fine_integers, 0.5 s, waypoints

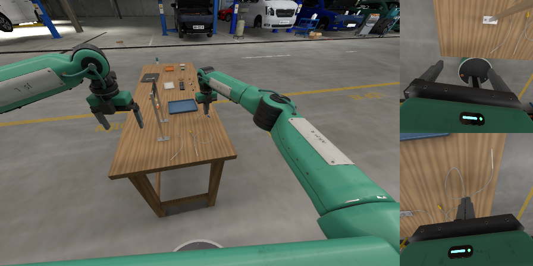R 783 -80 82, -7 -2 -100, 26 -97 0, 0. L 518 246 224, 0 0 -100, 0 -100 0, 110. Camera 138 -3 536, 72 -4 -69, -6 -100 0
78310,-7997,8177,31011,4107,-1160,33,51848,24550,22422,31413,23,-33,11000

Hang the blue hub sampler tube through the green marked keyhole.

78349,-8039,8313,31009,4102,-1183,3,51874,24536,22409,31424,23,-20,11000
